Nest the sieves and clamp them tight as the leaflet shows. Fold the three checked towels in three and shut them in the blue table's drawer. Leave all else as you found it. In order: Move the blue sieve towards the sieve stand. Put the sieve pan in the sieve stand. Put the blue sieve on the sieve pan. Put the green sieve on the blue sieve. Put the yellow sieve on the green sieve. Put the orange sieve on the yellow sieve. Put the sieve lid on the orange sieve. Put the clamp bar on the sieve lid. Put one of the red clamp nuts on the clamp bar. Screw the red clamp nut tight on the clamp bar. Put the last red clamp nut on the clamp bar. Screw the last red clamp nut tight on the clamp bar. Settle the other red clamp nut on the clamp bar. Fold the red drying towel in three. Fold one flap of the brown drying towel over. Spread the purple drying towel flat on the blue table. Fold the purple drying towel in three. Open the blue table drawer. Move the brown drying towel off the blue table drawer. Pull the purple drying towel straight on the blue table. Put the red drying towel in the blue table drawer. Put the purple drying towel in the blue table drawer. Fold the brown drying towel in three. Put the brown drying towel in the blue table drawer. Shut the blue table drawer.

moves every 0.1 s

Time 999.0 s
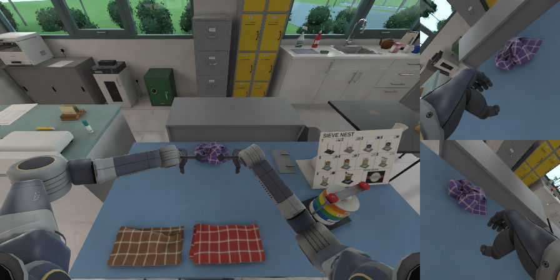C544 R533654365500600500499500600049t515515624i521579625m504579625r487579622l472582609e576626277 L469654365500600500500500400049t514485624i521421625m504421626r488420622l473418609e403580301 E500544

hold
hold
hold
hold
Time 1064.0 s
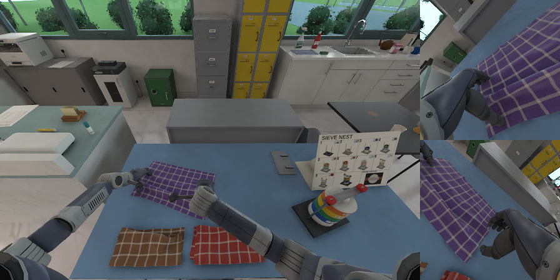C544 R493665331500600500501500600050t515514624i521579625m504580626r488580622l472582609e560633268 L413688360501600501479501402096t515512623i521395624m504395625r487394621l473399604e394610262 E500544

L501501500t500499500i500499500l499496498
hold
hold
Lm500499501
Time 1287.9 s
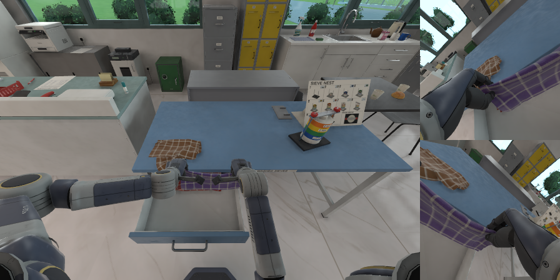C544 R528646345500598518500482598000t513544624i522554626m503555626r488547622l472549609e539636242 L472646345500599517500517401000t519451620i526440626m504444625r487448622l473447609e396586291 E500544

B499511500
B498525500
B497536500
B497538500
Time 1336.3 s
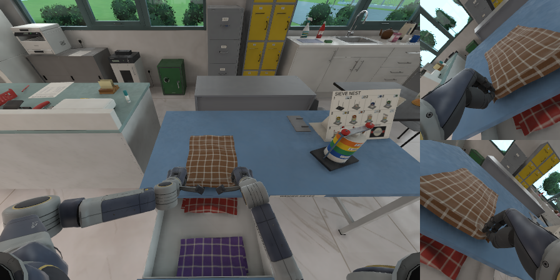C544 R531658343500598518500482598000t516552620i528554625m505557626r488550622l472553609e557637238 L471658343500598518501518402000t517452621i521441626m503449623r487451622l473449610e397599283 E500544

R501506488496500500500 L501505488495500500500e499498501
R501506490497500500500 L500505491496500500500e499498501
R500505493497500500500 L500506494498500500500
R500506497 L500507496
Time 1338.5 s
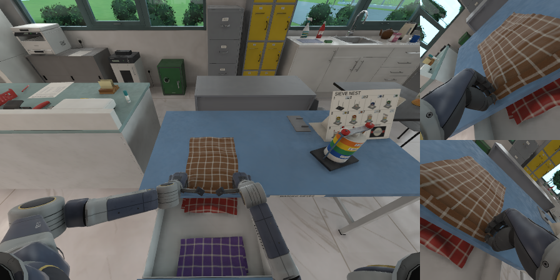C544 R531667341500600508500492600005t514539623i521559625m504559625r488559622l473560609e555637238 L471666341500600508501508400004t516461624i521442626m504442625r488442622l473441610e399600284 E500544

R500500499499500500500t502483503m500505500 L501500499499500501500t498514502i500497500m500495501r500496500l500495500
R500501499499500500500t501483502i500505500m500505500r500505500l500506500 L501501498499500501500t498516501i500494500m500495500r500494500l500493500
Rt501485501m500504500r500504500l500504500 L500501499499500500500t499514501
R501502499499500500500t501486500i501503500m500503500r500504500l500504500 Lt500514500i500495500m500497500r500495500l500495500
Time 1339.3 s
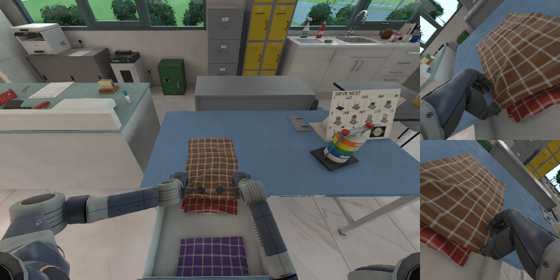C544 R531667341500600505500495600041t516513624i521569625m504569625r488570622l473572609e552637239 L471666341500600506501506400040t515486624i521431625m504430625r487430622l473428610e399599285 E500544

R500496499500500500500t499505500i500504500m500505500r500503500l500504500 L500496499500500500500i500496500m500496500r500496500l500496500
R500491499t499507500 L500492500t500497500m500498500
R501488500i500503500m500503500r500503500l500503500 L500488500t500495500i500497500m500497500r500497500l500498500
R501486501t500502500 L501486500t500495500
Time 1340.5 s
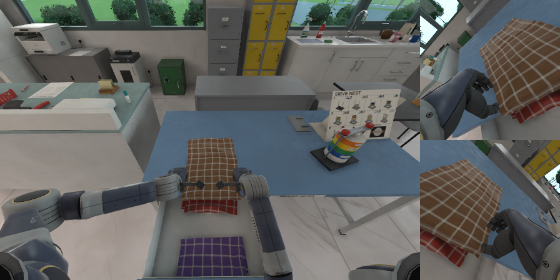C544 R531659342500600505500495600040t515519624i521574625m504574625r487575622l473576610e547637241 L471659342500600506500506400040t515481624i521426625m504426625r487426622l473424610e398596286 E500544

hold
L500500499
hold
R500500499
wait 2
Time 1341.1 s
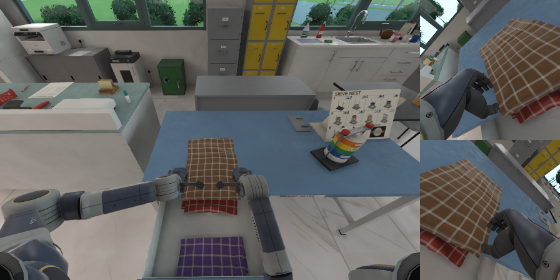C544 R531659342500600505500495600040t515519624i521574625m504574625r487575622l473576610e547637241 L471659342500600506500506400040t515481624i521426625m504426625r487426622l473424610e398596286 E500544

R501499503m500501500l500501500 L501499503i500499500m500499500r500499500l500499500
R501498508t500498500i500502500m500502500r500502500l500502500 L501498508499500500500t500501500i500498500m500498500r500497500l500497500
R501497517499500500500 L502497517i500498500e505493511
R501497525t500498500i500502500m500502500r500502500l500502500 L502497525t500502500i500498500m500498500e508491515
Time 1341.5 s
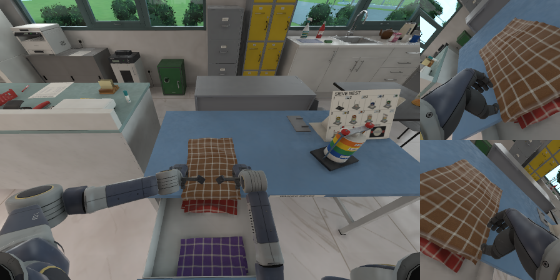C544 R531658348500600504500496600043t515518624i521576625m504576625r487577622l472578610e540636245 L472658347500600505500505400043t515482624i521424625m504424625r487423622l473421610e399595289 E500544

R501498533 L503497532e511491517
R502498538500500500500 L503497537499500500500
R503497541e470481540 L503498540
R503498542 L503499542
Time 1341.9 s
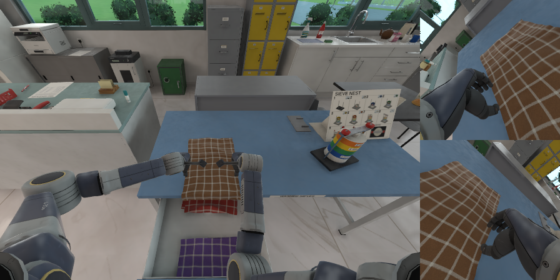C544 R532658364500600503499497600045t515517624i521577625m504577625r487577622l472579610e526630260 L473658364500600503500503400045t515483624i521423625m504423625r487423622l473421610e405591296 E500544

R502500542 L503499542
R502500541 L503500541e522494518
R501501539 L502501539e522493517
R501502536 L502501537e523496515
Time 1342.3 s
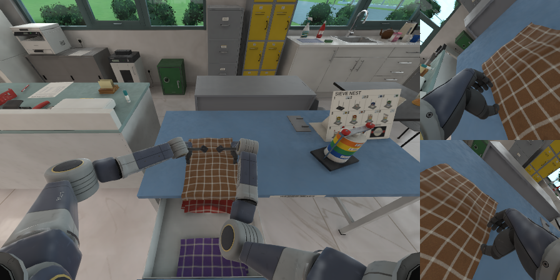C544 R533658382500600503499497600045t515517624i521577625m504577625r487577622l472579610e522621277 L474658382500600503500503400045t515483624i521423625m504423625r487423622l473421610e414588303 E500544

R501505530 L502504530e522501511
R501508524 L502507524e521501509
R500509518 L501508518
R500508513 L500508513
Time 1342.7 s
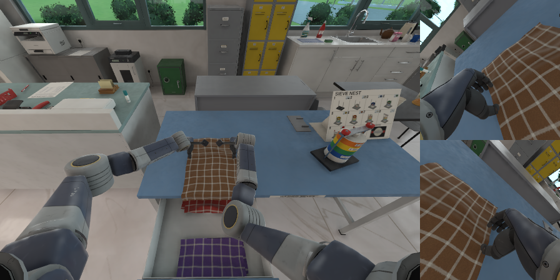C544 R533662393500600504499496600045t515517624i521577625m504577625r487577622l472579610e524614287 L474662392500600503500503400045t515483624i521423625m504423625r487423622l473421610e422588307 E500544

R500506507 L500506508
R500504503 L500503504
R500501501
hold
hold
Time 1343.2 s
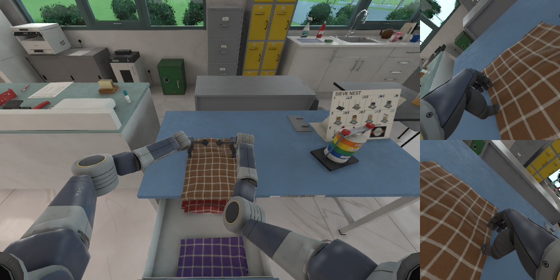C544 R533663395500600504499496600045t515517624i521577625m504577625r487577622l472579610e525613289 L474663394500600504500504400045t515483624i521423625m504423625r487423622l473421610e425589308 E500544

L500500499
hold
hold
R501501498 L501501497
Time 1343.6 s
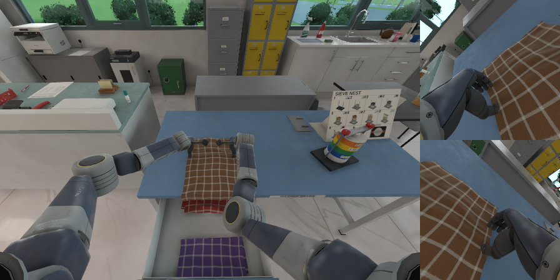C544 R533664395500600504500496600045t515517624i521577625m504577625r487577622l472579610e525613289 L474663394500600504500504400045t515483624i521423625m504423625r487423622l473421610e425589308 E500544

R502503498 L501503497
R502504498 L500504497
R501504499 L500504498
R501504499 L500504499
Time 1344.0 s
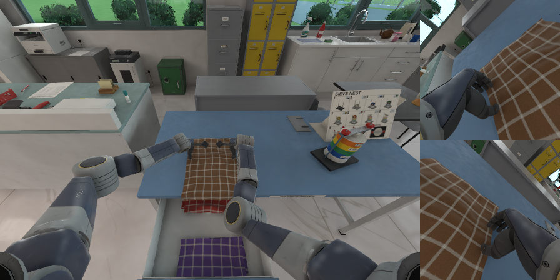C544 R533666395500600504500496600045t515517624i521577625m504577625r487577622l472579610e525614289 L474666394500600504500504400045t515483624i521423625m504423625r487423622l473421610e425591308 E500544

R501504499 L500503499
R500504498 L501503499
R500504498 L501504498
Rt500499501
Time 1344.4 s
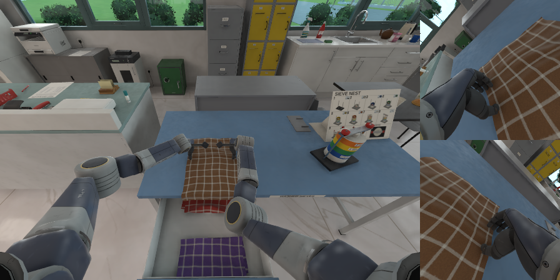C544 R533667395500600504500496600044t515517624i521577625m504577625r487577622l472579610e526614290 L474667394500600504500504400044t514482624i521423625m504423625r487423622l473421610e426591308 E500544

Lt501501501
hold
Rt501500500r500497500l500498500 Lt501500501r500503500l500502500
R500505498t501505500i500498500m500499500r500494500l500495500 Lt501494500i500503500m500502500r500506500l500506500
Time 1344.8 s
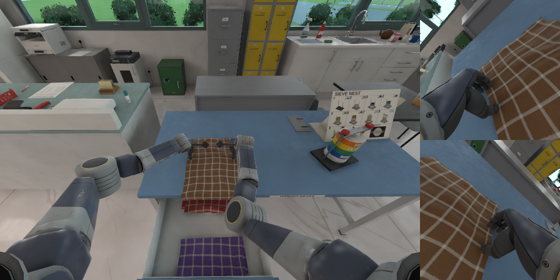C544 R533666395500600504500496600044t515517624i521577625m504577625r487576622l472578610e526614290 L474666395500600503500503400044t514482624i521423625m504423625r487425622l473422610e426591308 E500544

Rt500501500m500498500r500499500l500499500 L500504499t501488498i500507499m500504499
Rt501506499i500497500r500497500l500497500 Lt502485497i500508499m500505499
Rt500503500i500497500m500497500r500500499l500499500 Lt502486497i500507499m500505499r500503500l500503500
Rt501507500i500497500m500499500r500497500l500496500 L501502499501500500500t501492499i500505500m500504500r500504500l499504500
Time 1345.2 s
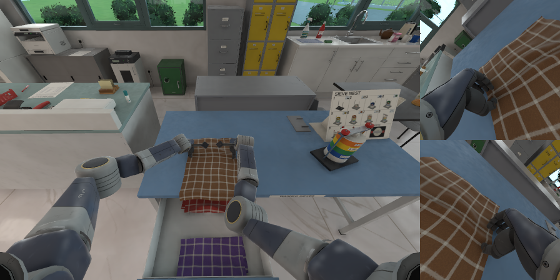C544 R533666395500600504500496600039t515520624i521573625m504574625r487573621l472575610e526614290 L474667395500600504501504400021t516467621i521432624m504429624r487430622l473428610e427591308 E500544

Rt501518497i500491498m500496499r500497500 Lt500495500i500504500m500504500r500504500l499504500
Rt503531491i500485496m500492498r500496500l500496500 Li500504500m500503500r500504500l500504500
R500504498501500500500t504533487i499482495m500489497r500496500l500496500 Lm500503500r500504500l500504500
Rt502521491m500491498r500495500l500495500 Lt500501501m500503500r500504500l500504500
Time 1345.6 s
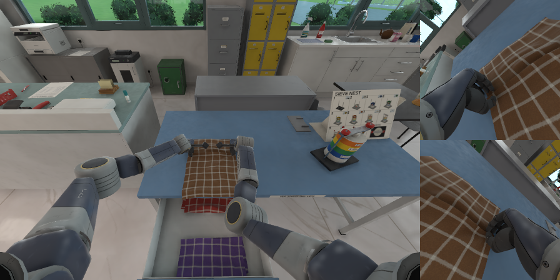C544 R533667395500600504500496600000t517548617i520560622m504565622r487568621l472570610e526614289 L474667394500600504501504400014t516464622i521436624m504433624r487435622l472433610e426592308 E500544

Rt500508498i500492499m500494500r500494500l500494500 L500501498501500500500t500500501i500502500l500503500
R500500498501500500500t500503500i500492499r500495500l500495500 Lt500496499i500504499m500503500r500503500l500503500
R500501499m500498501r500495500l500495500 Lt500494498i500505499m500504500
Rt500500501i500493499m500498501r500495500l500495500 Lt501490496i499507498m500505499r500502500l500502500
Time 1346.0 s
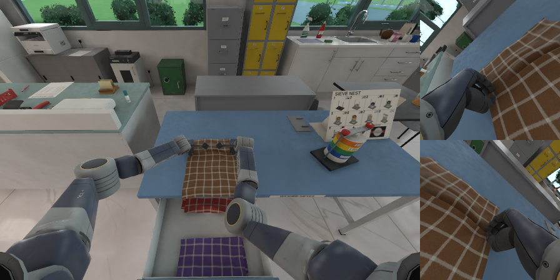C544 R533667395500600506500494600000t517548618i520559624m504560623r487561621l472563610e526614289 L474667394500600505501505400006t516460621i521441624m504437624r487439622l472437610e426592308 E500544

R500502498501500500500 L500501498501500500500t501488496i499507498m500505499r500502500l500502500
Rm500498500r500497500l500497500 Lt502483493i499509497m500506498
Rt500505499i500492498m500497500r500497500l500497500 L500501498501500500500t502481491i500512496m500507498r500502500l500502500
R500502498501500500500t501507498i499491497 Lt503479489i500514495m501506498r500502500l500502500
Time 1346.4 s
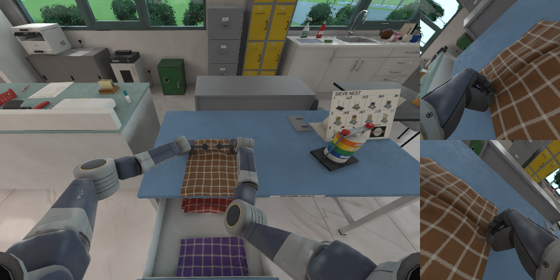C544 R533667395500600507500493600000t517547620i521558625m504557624r487557622l472558610e526615288 L474667394500600507500507400000t516454620i521442624m504443622r487441622l472439610e425592307 E500544

Rt501511496i499489496m500496499r500498500 L500501499502500500500t503479489i500516495m501505499r500503500l500503500
R501502498501500500500t502517492i499485494m500495498r500498500l501498500 Lt503478488i499517494m500505499
R501502498502500500500t503520489i499483493m501493497 L500501499502500500500t503477487i498518493m500506498r500503500l500503500
R500502498502500500500t503522487i499481492m501493497r500498500 L501501499503500501500t503476487i498519493m500507498r500503500l500503500
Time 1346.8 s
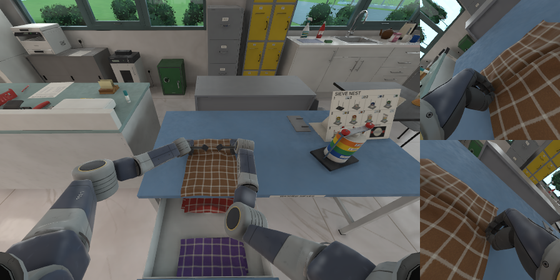C544 R533667395500599510500490599000t516548620i519558625m504556623r487554622l473556610e526616287 L474667394500599510501510401000t516453620i520442625m504445623r487444622l472442610e424593307 E500544

R500502498502499500500t503523487i500480492m501493497l500499499 L500501498503500501500t503476486i499519492
Ri501479491l500499500 L500501498t504475486i499520492m500507498r500502500l500502500
R500502498501500500500m500492497r500499500l500498500 Lt503475486i497521491r500502500l500502500
Rt502523486i496479491m500492497r500498500 Lm501507497
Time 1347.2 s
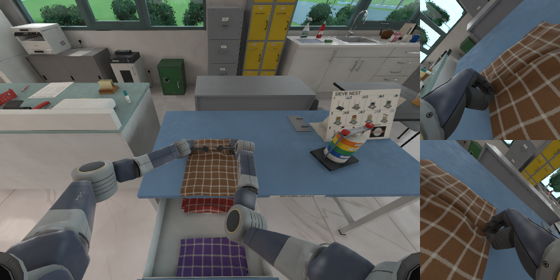C544 R533667395499599513500487599000t518549620i525557625m504553623r487553622l473554609e526617285 L474667394500599512500512401000t515452620i518441625m503447623r487447622l472445610e424593306 E500544

Rl500498500 Li500522491r500502499l500502500
Rt503523486
R501502499t505523486i502477490r500499500 Lt504475485i500523490r500501500
Lm500507497r500501500
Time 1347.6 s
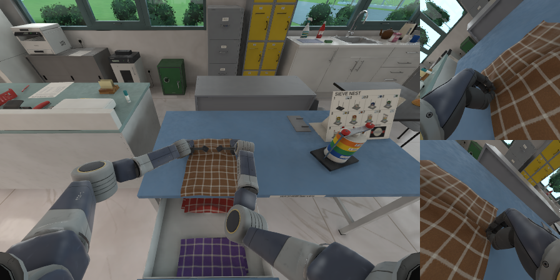C544 R533667395500599513500487599000t516550620i519558626m504553624r487551622l473553609e526617285 L474667394500599512500512401000t518451620i523441626m505448623r487449622l472447610e424593306 E500544

Rm501493497l500499500 Li495523490
Rt503524486
Rr500499500 Ll500501500
R500501498 L500500499t503475485
R500499498t503525485 L500498499500500500500
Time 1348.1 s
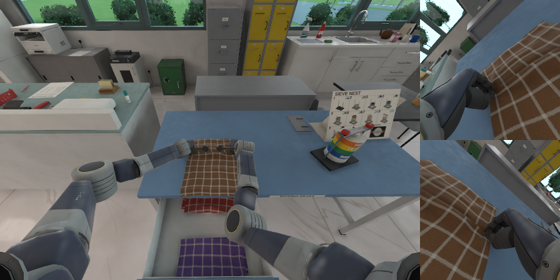C544 R533667395500599513500487599000t517550620i521558626m504552624r487550622l473552609e526617285 L474667394500599512500512401000t517451620i523441626m504449623r487449621l472448610e424593306 E500544

R500494498i498476489l500499500 L500494499i497524490
R500489498501500500500 L500489499501500500500r500501500e497493502
R500484498502500500500m501494497 L500483499502500500500t503474485
R500480498502500500500r500499500 L500479499503500500500m501506497
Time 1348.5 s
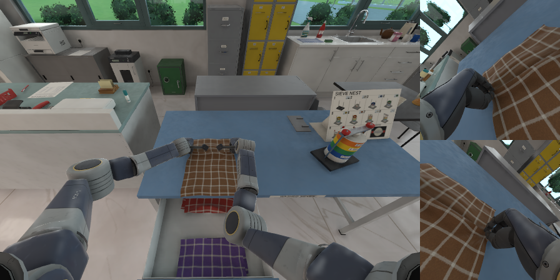C544 R533663394500599514500486599000t518550620i524558626m504550623r487550622l472551609e525617284 L474663394500599514500514401000t516451620i519441626m504449623r487450621l472448610e422591306 E500544

R500476498503500500500 L501476499503500500500i500525489l500501500
R501474499504500500500e494498498 L500474499504500500500
R501474499505500500500e494498499 L501474499505500500500
R500476499505500500500 L500477498504500500500
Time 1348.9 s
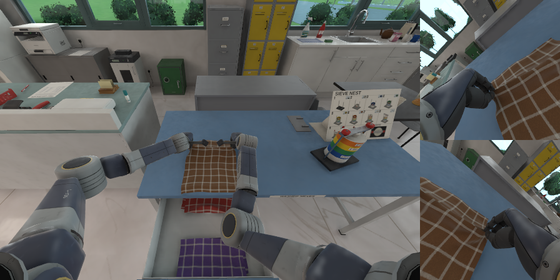C544 R533652394500598519500481598000t518550620i524558626m504550623r487549622l472551609e523617283 L474652394500598520501520402000t517450621i521441627m505449624r487450621l472449610e418588305 E500544

R500483498 L501483498503500500500t503474484e496492501
R500490499501500500500 L500489499502500500500
R501495500501500500500
L501498499
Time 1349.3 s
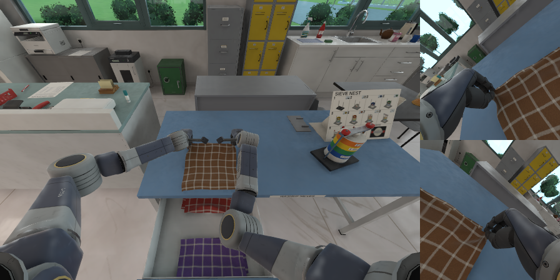C544 R533647395500597522500478597000t518550620i524558626m504550623r487549622l472551609e522617282 L474647394500597522501522403000t517451621i521441627m505449624r487450621l472449610e416586306 E500544

L501499499
hold
hold
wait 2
R501495499501500500500 L501495499501500500500
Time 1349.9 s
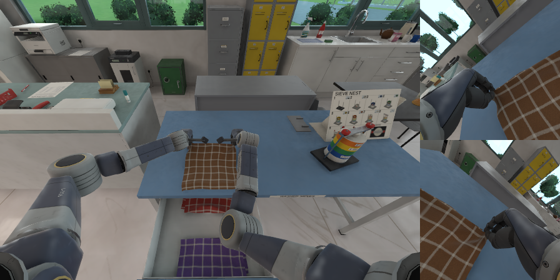C544 R533647395500597522500478597000t518550620i524558626m504550623r487549622l472551609e522617282 L474647394500597522500522403000t517451621i521441627m505449624r487450621l472449610e416586306 E500544

R501489499 L501489500502500500500
R500480500503500500500 L500480500503500500500
R500472501504500500500 L500473500504500500500
R500466501505500500500 L500466501505500500500e495486502
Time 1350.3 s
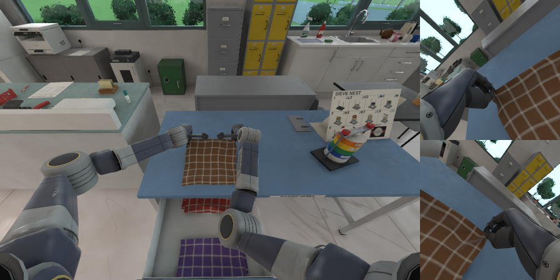C544 R533640395500597526500474597000t518550620i524558626m504550623r487549622l472551609e521616283 L474639395500596526500526404000t517451621i521441627m505449624r487450621l472449610e414584305 E500544

R501462501505500500500 L500462502505500500500e494482502
R501460502505500500500 L500460502505500500500e495483502
R501460502505500500500 L500460502505500500500e497486502
R501460502505500500500 L500460502505500500500e496484501
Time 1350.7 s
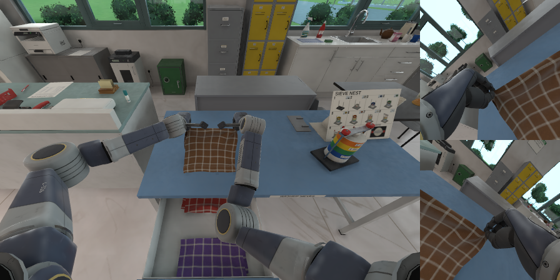C544 R533620397500594534500466594000t518550620i524558626m504550623r487549622l472551609e519613285 L474620397500594535500535406000t517451621i521441627m505449624r487450621l472449610e411576306 E500544

R500460502505499500500 L501460502504500500500e498482502
R501460503504500500500 L501460502504500500500e500481503
R501461503503500500500 L501461502504500500500
R501464502503500500500 L500464503503500501500
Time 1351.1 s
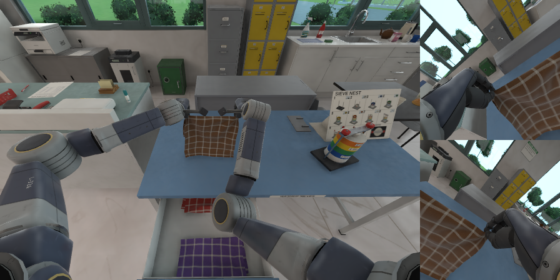C544 R533603399500592539500461592000t518550620i524558626m504550623r487549622l472551609e517607290 L474603398500592540501540408000t517451621i521441627m505449624r487450621l472449610e410568306 E500544

R501470502503500500500 L501470502503500500500
R500478501503500501500 L501478501502500500500
R501486500e497492504 L500486500
R501494499 L501493499501500500500
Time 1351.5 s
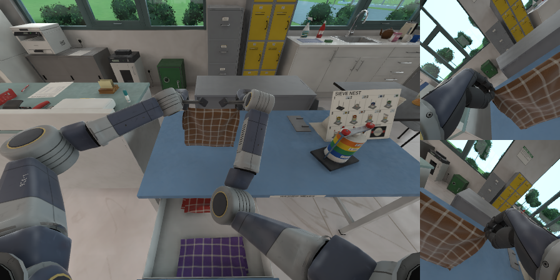C544 R534595400499591542500458591000t518551620i524558626m504550623r487549622l472551609e516603293 L474595399500591542500542409000t517451621i521441627m505449624r487450621l472449610e410564307 E500544

hold
L501500499
hold
hold
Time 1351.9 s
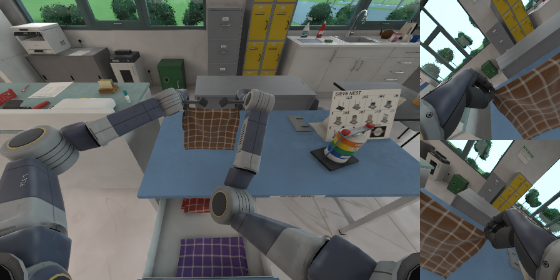C544 R533595400499591542500458591000t518551620i524558626m504550623r487549622l472551609e516602293 L474595399500591542500542409000t517451621i521441627m505449624r487450621l472449610e410564306 E500544

hold
hold
hold
hold
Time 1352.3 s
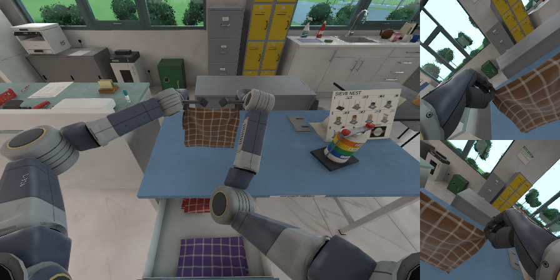C544 R533595400499591542500458591000t518551620i524558626m504550623r487549622l472551609e516602293 L474595399500591542500542409000t517451621i521441627m505449624r487450621l472449610e410564307 E500544

hold
hold
hold
hold
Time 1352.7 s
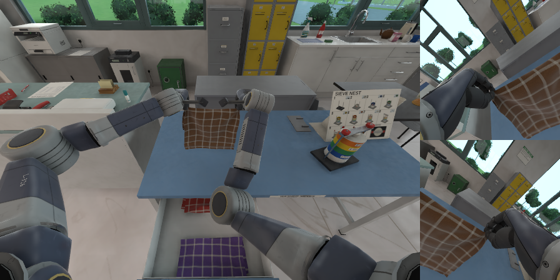C544 R533595400499591542500458591000t518551620i524558626m504550623r487549622l472551609e516602293 L474595399500591542500542409000t517451621i521441627m505449624r487450621l472449610e410564306 E500544

hold
hold
hold
hold
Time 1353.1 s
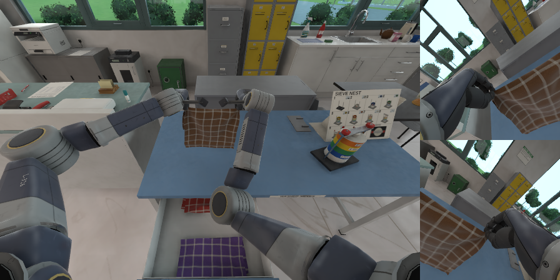C544 R533595400499591542500458591000t518551620i524558626m504550623r487549622l472551609e516602293 L474595399500591542500542409000t517451621i521441627m505449624r487450621l472449610e410564306 E500544

hold
R501500498 L500501498
R501503498 L500503498
R500506497501500500500 L501506497501500500500
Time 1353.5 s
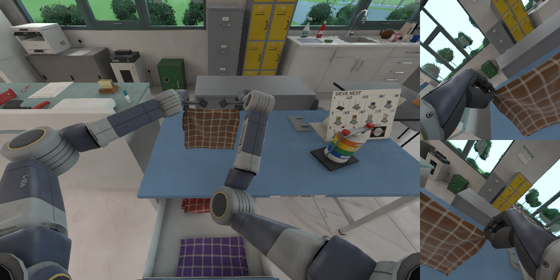C544 R534596399499591542500458591000t518551620i524558626m504550623r487549622l472551609e516603293 L474596399500591542500542409000t517451621i521441627m505449624r487450621l472449610e410565306 E500544

R500509496 L501509496e500503500
R501512496501500500500 L501511495501500500500
R501512495502500500500 L500511495502500500500
R501512493 L500512493
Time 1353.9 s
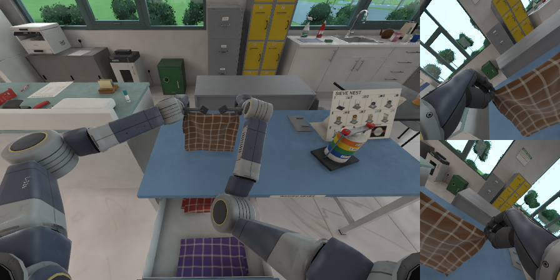C544 R533601398500590544500456590000t518551620i524558626m504550623r487549622l472551609e516607289 L474601397500590544500544410000t517451621i521441627m505449624r487450621l472449610e409567306 E500544

R501512491501500500500 L500512491501500500500
R501510488501500500500 L500510488502500500500
R501508484501500500500 L501508484
R501507480501500500500 L501507481e494504495
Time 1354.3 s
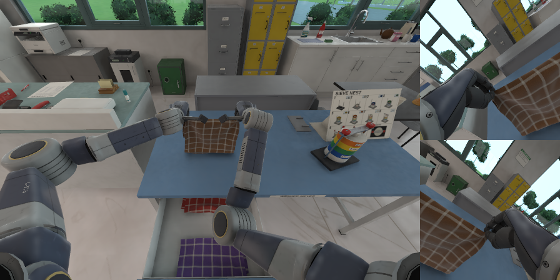C544 R534605392500589546500454589000t518551620i524558626m504550623r487549622l472551609e517612284 L474605392500589546501546411000t517451621i521441627m505449624r487450621l472449610e407571304 E500544

R500507478 L501507478
R501506477501500500500 L501506476501500500500
R501506476 L501506476
R500507475e501512481 L501507475e494505494
